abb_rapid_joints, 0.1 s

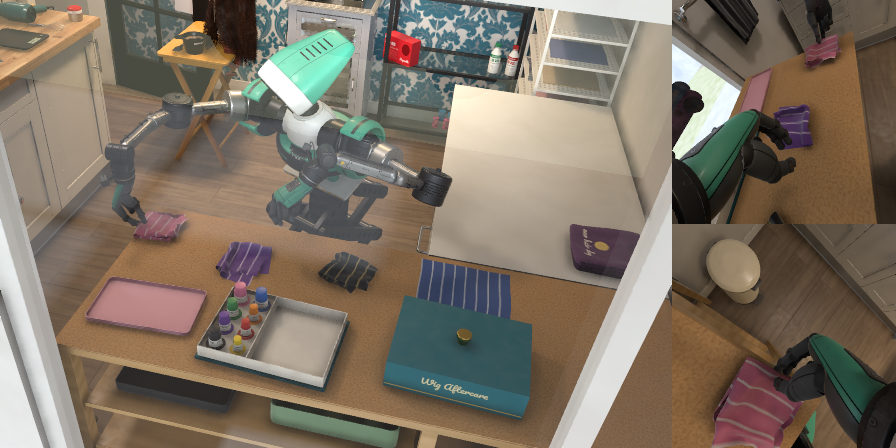R joints 119 29 -95 54 99 -93 91, 682 -173 816, -27 58 -77, 33 -69 -64, 6, tips 15 36 124, 24 54 126, 6 61 125, -10 40 66, -21 39 59. L joints 126 81 -81 126 97 -73 17, 491 227 920, 0 0 -100, -86 51 0, 19, tips 15 -30 124, 23 -63 125, 6 -64 125, -10 -40 66, -21 -39 59. Torso joints 88. Base. Camera 1626 1178 1993, -67 -46 -59, -61 79 7
T_ROB_R: MoveAbsJ [118.5,28.6,-95.2,54.2,99.3,-92.6,90.6], vmax, fine, tool0;
T_ROB_R: g_MoveTo 6.5;
T_ROB_R: Set_thumb [15.3,36.4,124.3];
T_ROB_R: Set_index [23.8,54.3,125.8];
T_ROB_R: Set_middle [6.1,61.5,124.9];
T_ROB_R: Set_ring [-9.7,40.1,65.8];
T_ROB_R: Set_little [-21.5,39.1,59.3];
T_ROB_L: MoveAbsJ [126.2,80.8,-80.7,125.7,96.7,-72.7,16.9], vmax, fine, tool0;
T_ROB_L: g_MoveTo 18.7;
T_ROB_L: Set_thumb [15.2,-29.8,124.0];
T_ROB_L: Set_index [23.5,-63.4,125.0];
T_ROB_L: Set_middle [6.4,-63.6,125.1];
T_ROB_L: Set_ring [-9.9,-40.4,66.1];
T_ROB_L: Set_little [-21.4,-39.3,59.2];
Set_torso [88.2];
Set_base [0.0,0.0,0.0];

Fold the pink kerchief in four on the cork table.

T_ROB_R: MoveAbsJ [118.3,28.4,-95.2,53.6,99.2,-92.5,90.0], vmax, fine, tool0;
T_ROB_R: g_MoveTo 3.8;
T_ROB_R: Set_thumb [15.3,40.4,124.3];
T_ROB_R: Set_index [23.2,55.9,125.6];
T_ROB_R: Set_middle [6.1,61.8,124.7];
T_ROB_R: Set_ring [-9.7,40.2,66.2];
T_ROB_R: Set_little [-21.1,39.3,59.3];
T_ROB_L: g_MoveTo 18.8;
T_ROB_L: Set_thumb [14.9,-29.5,124.2];
T_ROB_L: Set_index [23.9,-64.0,125.2];
T_ROB_L: Set_middle [6.2,-64.0,125.2];
T_ROB_L: Set_ring [-9.9,-40.4,66.2];
T_ROB_L: Set_little [-20.9,-39.6,59.3];
Set_base [-0.1,0.0,0.0];
